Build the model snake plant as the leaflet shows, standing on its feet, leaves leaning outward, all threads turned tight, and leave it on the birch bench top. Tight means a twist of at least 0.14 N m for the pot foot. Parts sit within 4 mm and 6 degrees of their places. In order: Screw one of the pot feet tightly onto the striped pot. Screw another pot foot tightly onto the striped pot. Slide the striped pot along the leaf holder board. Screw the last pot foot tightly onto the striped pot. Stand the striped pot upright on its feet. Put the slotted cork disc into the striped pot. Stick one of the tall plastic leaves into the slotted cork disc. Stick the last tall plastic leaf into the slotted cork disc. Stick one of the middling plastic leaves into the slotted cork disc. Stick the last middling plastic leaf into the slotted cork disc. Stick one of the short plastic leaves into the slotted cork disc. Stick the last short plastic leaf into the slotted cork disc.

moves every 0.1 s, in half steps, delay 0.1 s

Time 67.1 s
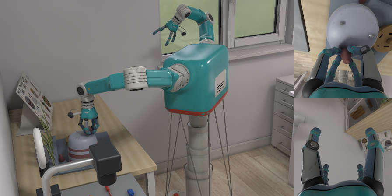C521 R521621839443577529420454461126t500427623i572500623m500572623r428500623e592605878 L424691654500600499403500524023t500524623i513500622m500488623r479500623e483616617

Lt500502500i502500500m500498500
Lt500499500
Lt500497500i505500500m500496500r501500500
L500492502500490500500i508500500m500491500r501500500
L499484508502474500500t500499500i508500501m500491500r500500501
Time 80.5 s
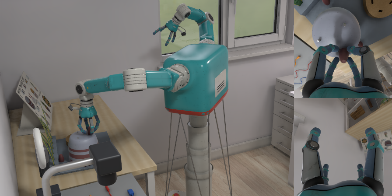C521 R521621839443577529420454461126t500427623i572500623m500572623r428500623e592605878 L423690654500600499455501589032t500523623i523500623m500477623r477500623e482618617

hold
Lt500496500i495500500m500505500r504500500
Lt500496500i494500500m500505500r499500500
Lt500496501i494500500m500500499
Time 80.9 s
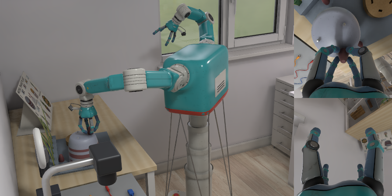C521 R521621839443577529420454461126t500427623i572500623m500572623r428500623e592605878 L423690655500600499455501589025t500519623i518500623m500481624r479500623e482618617

L500500500t500501500i494500499m500500499
L500504498t500495497i492500496m500510496r509500497
Lt500485492i480500488m500524488r523500489
L502502500t500480488i473500481m500531481r530500482
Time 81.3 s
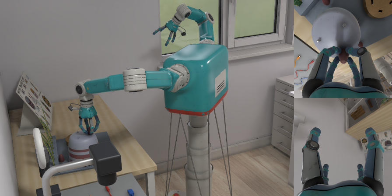C521 R521621839443577529420454461126t500427623i572500623m500572623r428500623e592605878 L423690654500600499455501589022t500517623i514500623m500482623r479500623e482618617

L502502500t500482490i476500484m500527484r528500485
L502502500t500482489i475500483m500528482r529500483
L502502500t500480487i472500480m500531479r532500480
L502504500t500478486i470500477m500534476r534500477
Lt500477485i469500475m500535474r536500475
Li469500476
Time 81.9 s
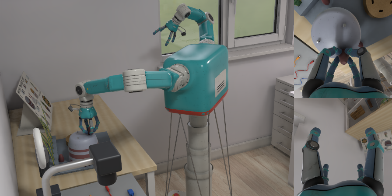C521 R521621839443577529420454461126t500427623i572500623m500572623r428500623e592605878 L423691654500600499455501589018t500515622i513500622m500483622r480500622e482618617

hold
L502504500500520500500
L502504500500556500500
L502504500500582500500
L502504498498592498500
